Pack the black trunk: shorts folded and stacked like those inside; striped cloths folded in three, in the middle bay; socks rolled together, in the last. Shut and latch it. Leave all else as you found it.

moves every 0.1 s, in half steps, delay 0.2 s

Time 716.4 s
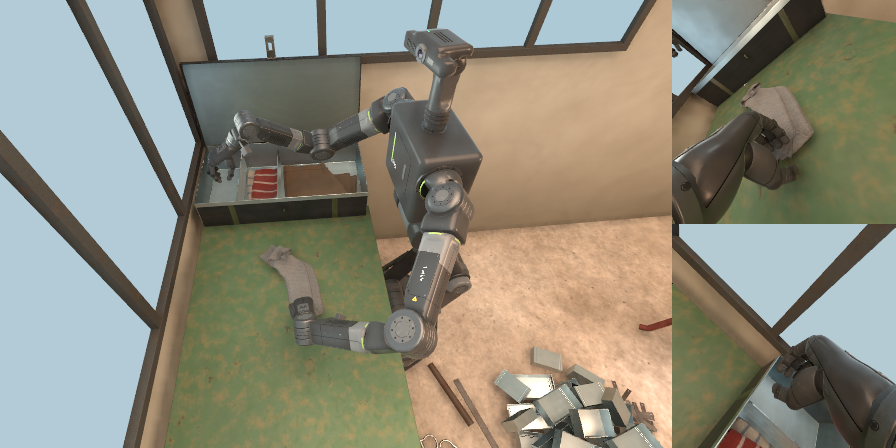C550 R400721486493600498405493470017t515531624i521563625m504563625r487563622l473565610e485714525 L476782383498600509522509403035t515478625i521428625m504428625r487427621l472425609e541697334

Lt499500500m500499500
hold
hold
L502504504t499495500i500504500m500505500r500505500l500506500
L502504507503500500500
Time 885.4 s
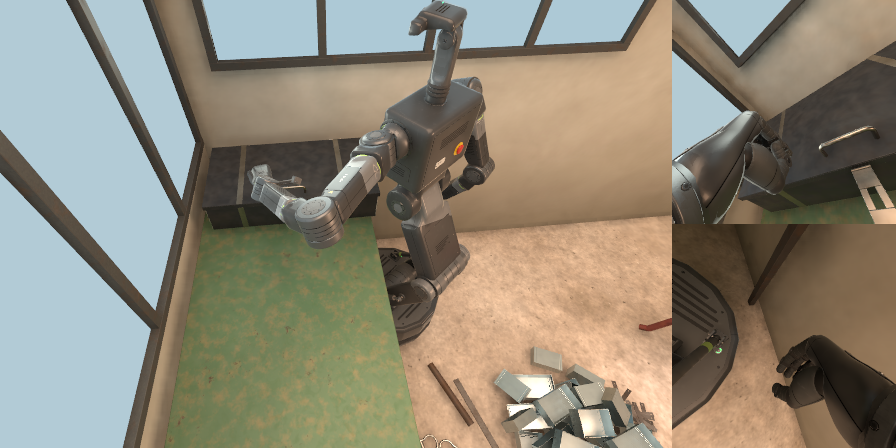C550 R612863559525596486435527571016t515531625i521562626m504562625r487562622l473565610e641742522 L437726483489593536528537411000t523455583i517451625m506457576r490460570l477461561e489662387

L489518481496482499500
L486524473494476498500
L483526466494472498500e506474499
L483528463497470500500e510476497
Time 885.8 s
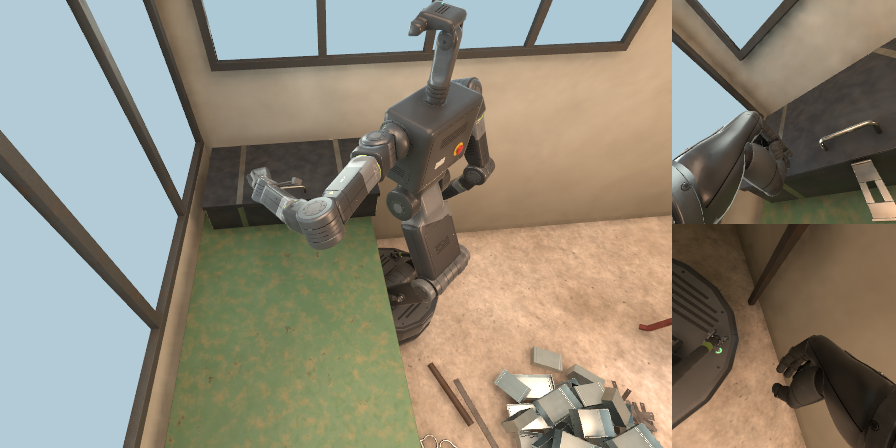C550 R612863559525596486436527571016t515531625i521562626m504562625r487562622l473565610e641742522 L436728480487593533534536413000t521456581i517453624m507456575r490460566l478461560e490662386

L484522462502470501500
L491518463506472502500e509468502
L498506468510476503500e505460504
L510498477517482501500e506460505
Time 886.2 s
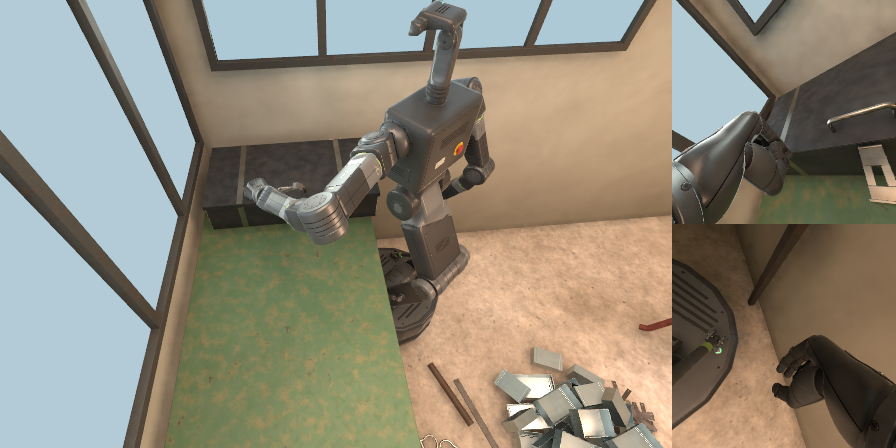C550 R612863560525596486435527571016t515531625i521562626m504562625r487562622l473565610e641742522 L432734472482594529551534421000t521456581i517453624m507456575r490460566l478461560e492657386

L521492486521490499500e504460508
L537488496527498496500e498462512
L550482501529506490500e497460513
L559484506528512484500e497464513
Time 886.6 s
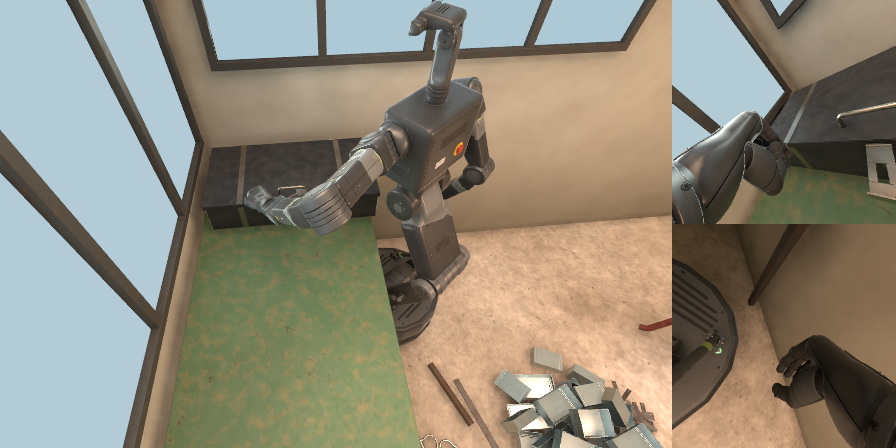C550 R612863560525596486435527571016t515531625i521562626m504562625r487562622l473564610e641742522 L433734467477590536560542432000t521456580i517453624m507456575r490460566l478461560e492649387

L564482510526516480500e496468515
L565482508522516479500e497470513
L561484507517516478500
L552486505513514480500
